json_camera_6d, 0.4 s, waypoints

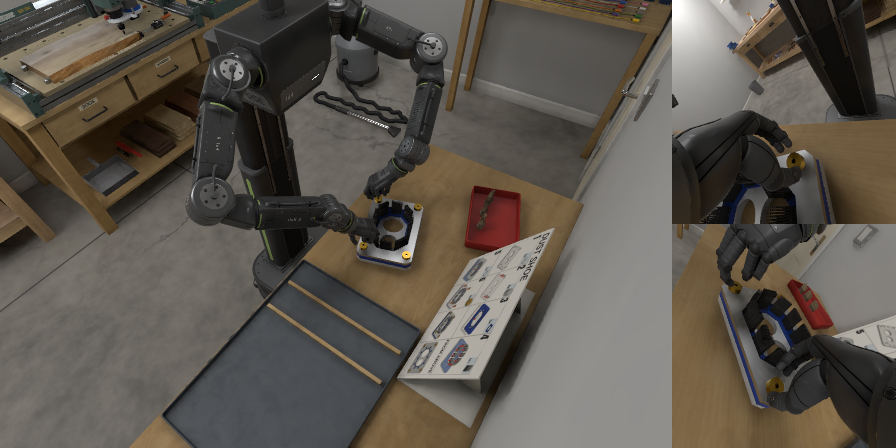R 77 47 1186, 3 63 77, 96 -24 16, 29, tips 12 19 104, 19 59 105, 5 61 105, -8 34 51, -18 33 46. L 136 -95 1296, 6 62 78, 99 -13 2, 28, tips 14 -19 104, 20 -58 105, 5 -60 105, -9 -35 49, -18 -34 44. Base. Camera 1873, -5 -63 -78
{"right": {"position": [0.077, 0.047, 1.186], "rotation": [-0.285, -0.735, 0.615, 0.958, -0.240, 0.156], "gripper": 0.029, "thumb": [0.012, 0.019, 0.104], "index": [0.019, 0.059, 0.105], "middle": [0.005, 0.061, 0.105], "ring": [-0.008, 0.034, 0.051], "little": [-0.018, 0.033, 0.046]}, "left": {"position": [0.136, -0.095, 1.296], "rotation": [-0.116, -0.770, 0.628, 0.991, -0.131, 0.023], "gripper": 0.028, "thumb": [0.014, -0.019, 0.104], "index": [0.020, -0.058, 0.105], "middle": [0.005, -0.060, 0.105], "ring": [-0.009, -0.035, 0.049], "little": [-0.018, -0.034, 0.044]}, "base": [0.000, 0.000, 0.000]}

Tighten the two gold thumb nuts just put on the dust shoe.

{"right": {"position": [0.079, 0.048, 1.178], "rotation": [-0.797, -0.442, 0.412, 0.602, -0.638, 0.480], "gripper": 0.029, "thumb": [0.012, 0.018, 0.104], "index": [0.019, 0.060, 0.105], "middle": [0.005, 0.061, 0.105], "ring": [-0.008, 0.033, 0.055], "little": [-0.018, 0.032, 0.049]}, "left": {"position": [0.136, -0.097, 1.294], "rotation": [-0.672, -0.552, 0.494, 0.738, -0.551, 0.389], "gripper": 0.028, "thumb": [0.012, -0.019, 0.104], "index": [0.020, -0.060, 0.105], "middle": [0.005, -0.061, 0.105], "ring": [-0.009, -0.033, 0.054], "little": [-0.018, -0.033, 0.049]}, "base": [0.000, 0.000, 0.000]}
